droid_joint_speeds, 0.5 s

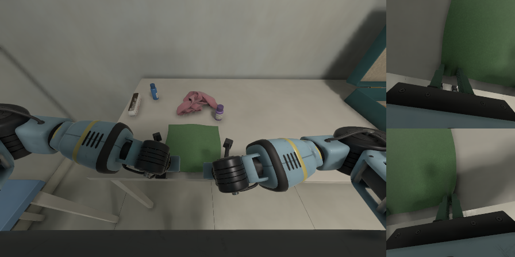R joints 100 30 -99 130 -138 93 -76, 405 -90 19, 44 -2 -90, -3 -100 1, 8. L joints 112 30 -108 126 -123 80 -78, 411 98 17, 30 0 -95, -1 -100 0, 31. Torso joints 400. Base. Head 0 49. Camera 194 0 501, 66 0 -75, 0 -100 0

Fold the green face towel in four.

[0.00, 0.00, 0.00, 0.00, 0.00, 0.00, 0.00, 0.93, -0.01, -0.02, 0.00, 0.00, -0.01, 0.01, 0.02, 0.85, 0.000, 0.000, 0.000, 0.000, 0.00, 0.00]
